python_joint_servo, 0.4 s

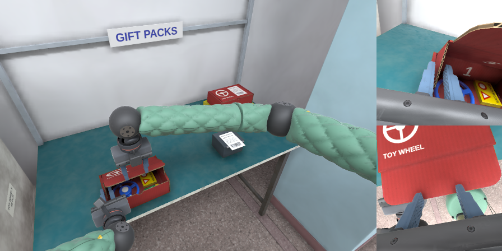R joints 76 -2 -81 90 74 -99 80, 647 311 215, 2 0 -100, 16 -99 0, 56. L joints 74 73 -116 126 -32 -70 119, 685 427 110, 97 17 -17, 17 -98 2, 16. Torso joints 733. Base. Camera 148 303 773, 75 -26 -61, -32 -95 1
right.servo_j([1.322, -0.031, -1.406, 1.575, 1.294, -1.731, 1.399])
right.gripper.move(0.056)
left.servo_j([1.287, 1.273, -2.023, 2.193, -0.552, -1.217, 2.076])
left.gripper.move(0.016)
torso.move(0.733)
base.move(0.000, 0.000, 0.000)

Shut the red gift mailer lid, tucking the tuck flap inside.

right.servo_j([1.321, -0.029, -1.406, 1.579, 1.293, -1.729, 1.400])
left.servo_j([1.279, 1.315, -2.036, 2.259, -0.570, -1.230, 2.036])
